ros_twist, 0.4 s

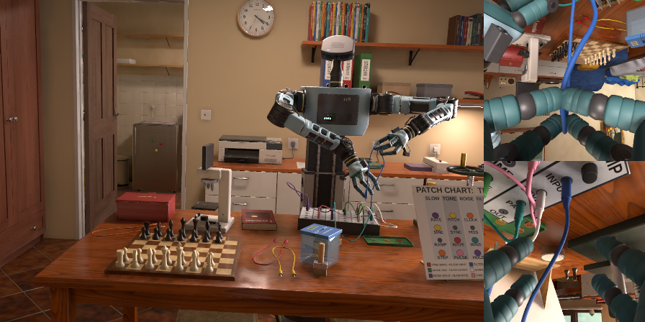R 440 80 918, 46 46 -76, -71 70 -1, 49, tips 18 -32 131, 19 33 131, -19 32 131, -19 -33 131. L 474 89 1087, 23 -83 -51, 96 27 -1, 0, tips 19 4 109, 19 -7 110, -19 -6 129, -19 7 129. Base. Camera 2339 -551 1319, -99 5 -15, 4 100 3

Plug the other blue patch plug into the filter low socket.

right_twist: {linear: {x: 0.009, y: -0.137, z: 0.052}, angular: {x: -0.01, y: 0.01, z: -0.02}}
right_gripper: {position: 0.049}
right_thumb: {thumb_x: 0.000, thumb_y: 0.000, thumb_z: 0.000}
right_index: {index_x: 0.000, index_y: 0.000, index_z: 0.000}
right_middle: {middle_x: 0.000, middle_y: 0.000, middle_z: 0.000}
right_ring: {ring_x: 0.000, ring_y: 0.000, ring_z: 0.000}
left_twist: {linear: {x: 0.010, y: 0.018, z: 0.027}, angular: {x: 0.01, y: -0.01, z: -0.04}}
left_gripper: {position: 0.000}
left_thumb: {thumb_x: 0.000, thumb_y: 0.000, thumb_z: 0.000}
left_index: {index_x: 0.000, index_y: 0.000, index_z: 0.000}
left_middle: {middle_x: 0.000, middle_y: 0.000, middle_z: 0.000}
left_ring: {ring_x: 0.000, ring_y: 0.000, ring_z: 0.000}
cmd_vel: {linear: {x: 0.000, y: 0.000}, angular: {z: 0.000}}
